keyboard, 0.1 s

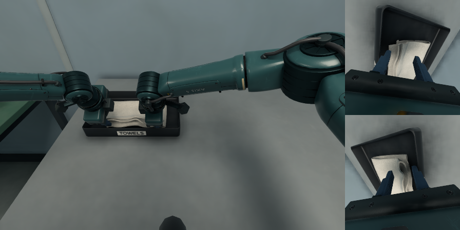R -53 387 445, -1 87 49, 0 49 -87, 44. L -225 385 458, 0 85 53, -1 -53 85, 54. Base. Head 0 40. Camera 1253, 0 64 77, 100 0 0

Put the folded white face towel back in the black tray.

R> d1 r4 s3 L> d1 r5 s5
